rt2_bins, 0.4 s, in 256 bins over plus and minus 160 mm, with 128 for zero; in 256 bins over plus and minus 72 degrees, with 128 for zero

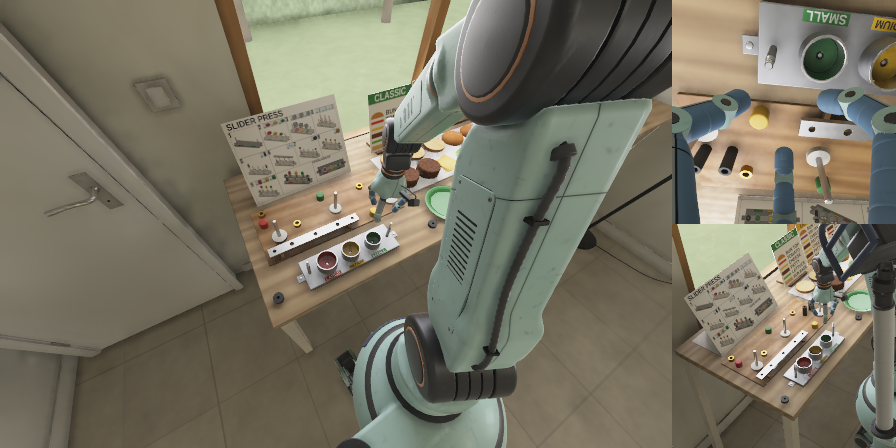R 340 -169 131, -1 0 -100, 44 90 0, 61, tips 0 -38 146, 33 19 146, -33 19 147. Base. Head -30 55. Camera 34 174 670, 50 -29 -82, -50 -87 0

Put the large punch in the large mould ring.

0 174 66 130 128 128 147 146 128 128 128 128 128 128 128 128 128 128 128 128 128 128
